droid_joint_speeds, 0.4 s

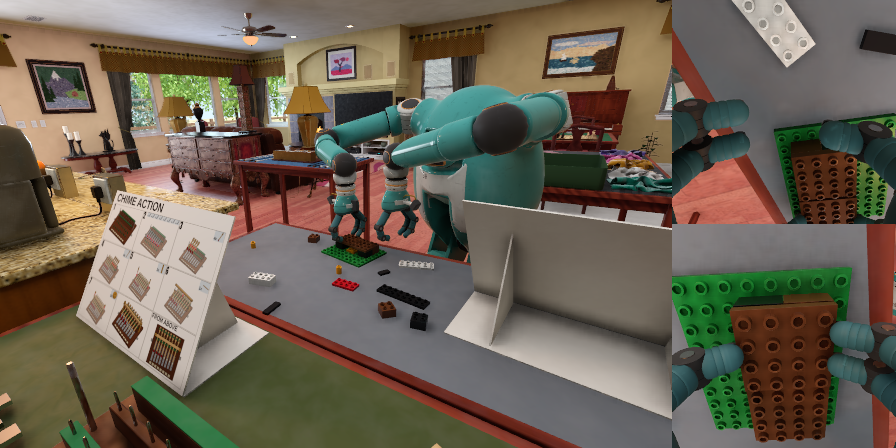R joints 72 47 -72 108 75 -84 -118, 398 -114 35, -2 1 -100, -97 -23 2, 53, tips 0 -34 131, 12 36 134, -12 36 134. L joints 91 39 -88 116 -97 75 97, 333 36 69, -1 -1 -100, 100 1 -1, 42, tips 0 30 130, 12 -29 131, -12 -29 131. Torso joints 481. Base. Camera 938 722 436, -48 -81 -33, -85 52 -4

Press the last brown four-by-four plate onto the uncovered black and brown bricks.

[-0.01, -0.02, -0.01, -0.05, 0.00, 0.01, -0.03, 0.70, 0.000, 0.000, 0.000, 0.000, 0.000, 0.000, 0.000, 0.000, 0.000, 0.01, 0.00, 0.00, 0.01, 0.00, 0.01, 0.01, 0.67, 0.000, 0.000, 0.000, 0.000, 0.000, 0.000, 0.000, 0.000, 0.000, -0.002, 0.000, 0.000, 0.000]
